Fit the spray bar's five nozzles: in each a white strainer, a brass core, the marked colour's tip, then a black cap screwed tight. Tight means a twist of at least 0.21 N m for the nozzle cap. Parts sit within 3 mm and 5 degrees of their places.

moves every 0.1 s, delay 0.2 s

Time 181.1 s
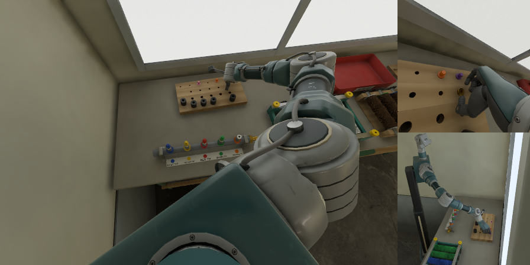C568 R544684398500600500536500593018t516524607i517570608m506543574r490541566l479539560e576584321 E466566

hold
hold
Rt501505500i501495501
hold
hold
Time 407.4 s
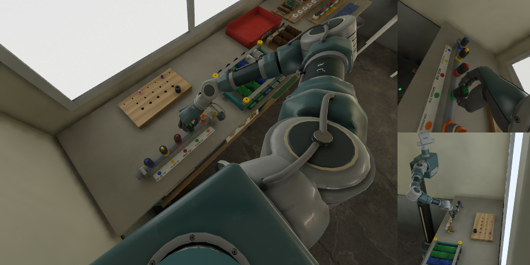C568 R493665323500600500405500468023t514526624i524564625m506565625r490542556l478541551e578565326 E466566

R500498498500516500500e507501495
R499499497500516500500
R500499497500516500500
R500499497500517500500
R500499497500517500500
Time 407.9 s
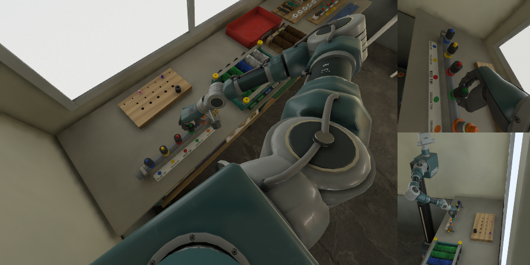C568 R493665323500600500400500494024t514526624i524564626m505565625r490543556l478541551e582566323 E466566

R500499497500518500500
R500499498500519500500
R501499498501521500500
R501499498501523499500t507525492m500488495
R500499498500525499500
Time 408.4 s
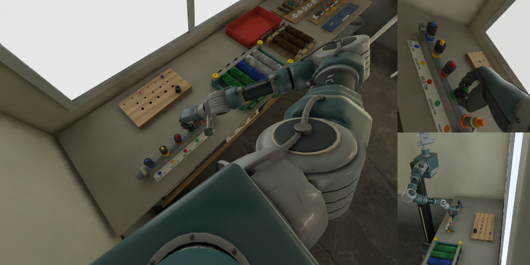C568 R493665323499600500405499531023t513527624i524564626m505565625r490543556l478541551e588574317 E466566

R500499498500526500500
R501499498500527500500
R501499498500527500500
R501499498500527500500e491515500
R501499498501527499500t511524492m500486494
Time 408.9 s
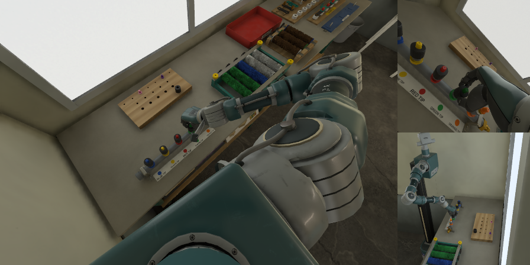C568 R493665323499600500425500567023t512527624i524564626m506566626r490543556l478541551e587582314 E466566

R501499498500527499500
R501499498500523499500
R502499498500514499500t514524492i497486495
R502499498
Rt516524492m498484494
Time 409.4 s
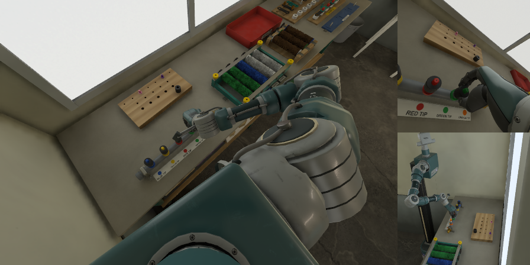C568 R493665323499600500460499592022t509528623i525563626m507567626r490543556l478541551e582590314 E466566

hold
R502499498500504499500t517524492
R502499498500511499500
R502499498500515499500t518524492
hold
